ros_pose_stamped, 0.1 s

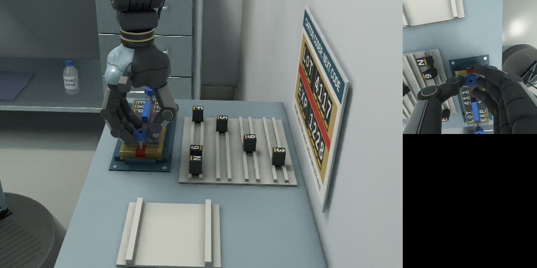R 679 131 74, 0 -1 -100, -88 -47 0, 23, tips 0 -22 175, 30 17 176, 0 24 178, -30 18 177. Base. Camera 1296 -446 572, -54 66 -52, 77 64 2
pose: {position: {x: 0.6793, y: 0.1313, z: 0.0744}, orientation: {x: 0.856, y: -0.517, z: 0.001, w: 0.002}}
gripper: {position: 0.0225}
thumb: {thumb_x: 0.0000, thumb_y: -0.0216, thumb_z: 0.1753}
index: {index_x: 0.0303, index_y: 0.0172, index_z: 0.1762}
middle: {middle_x: 0.0000, middle_y: 0.0242, middle_z: 0.1779}
ring: {ring_x: -0.0303, ring_y: 0.0175, ring_z: 0.1765}
base: {forward: 0.0000, left: 0.0000, turn_left: 0.000}

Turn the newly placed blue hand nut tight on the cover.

pose: {position: {x: 0.6794, y: 0.1305, z: 0.0752}, orientation: {x: 0.736, y: -0.677, z: 0.004, w: 0.001}}
gripper: {position: 0.0076}
thumb: {thumb_x: 0.0000, thumb_y: -0.0146, thumb_z: 0.1729}
index: {index_x: 0.0303, index_y: 0.0173, index_z: 0.1761}
middle: {middle_x: 0.0000, middle_y: 0.0163, middle_z: 0.1759}
ring: {ring_x: -0.0303, ring_y: 0.0174, ring_z: 0.1761}
base: {forward: 0.0001, left: 0.0000, turn_left: 0.000}
